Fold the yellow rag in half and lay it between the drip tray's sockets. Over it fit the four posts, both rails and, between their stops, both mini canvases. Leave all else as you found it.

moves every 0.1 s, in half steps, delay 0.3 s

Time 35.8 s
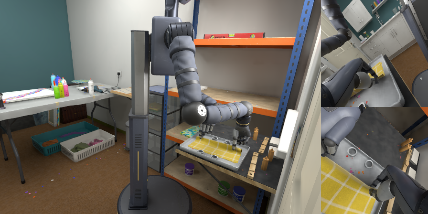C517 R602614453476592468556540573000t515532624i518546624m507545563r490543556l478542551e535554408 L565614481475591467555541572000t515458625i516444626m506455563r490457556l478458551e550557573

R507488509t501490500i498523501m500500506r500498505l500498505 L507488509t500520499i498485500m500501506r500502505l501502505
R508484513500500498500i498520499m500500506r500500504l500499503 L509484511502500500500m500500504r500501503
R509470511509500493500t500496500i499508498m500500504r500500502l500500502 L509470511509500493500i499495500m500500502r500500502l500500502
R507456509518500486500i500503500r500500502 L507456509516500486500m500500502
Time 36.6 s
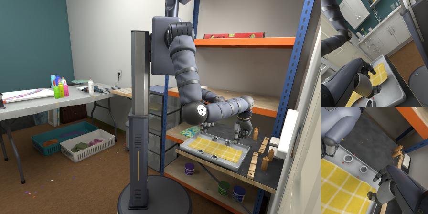C517 R605605457482596476558530576020t515522624i515572625m507543574r490540564l478539558e535553407 L568605485481595475558531576020t515478624i515428625m507457571r490459564l478461557e552555578

Rl501500500
hold
L500500500
Rt500496501i500505501m499500505
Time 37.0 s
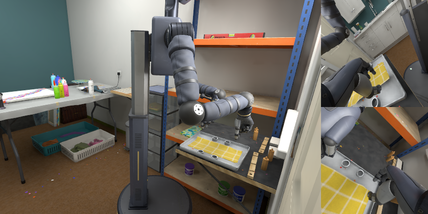C517 R605600458488598484560520578020t515522624i515571625m507543574r490540566l478539560e532552404 L569600486487598483559521578021t515478624i515428625m507457574r490459566l479461559e556552580

Rt500486502i502515502m499504521
Rt500474501i505527501m498525543
Rt500471498i504526498m499549545
Rt500478496i506519496m500558529
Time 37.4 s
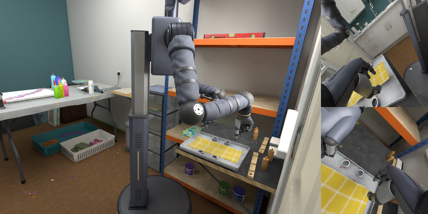C517 R605600458488598484560520578023t515520625i515574626m506543577r490540566l479539559e532552404 L569600486487598482559522578021t515478624i515428625m507457574r490460566l479461559e556552580

Rt500489497m502537509
Ri504507498m502520500
hold
hold
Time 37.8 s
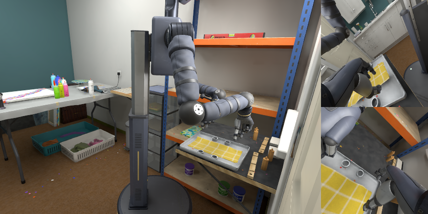C517 R605600458488598484560520578091t515490624i521600626m505594626r490540566l479539559e532552404 L569600486487598482559522578021t515478624i515428625m507457574r490460566l479461559e556552580

Rm500502500
hold
hold
hold
hold
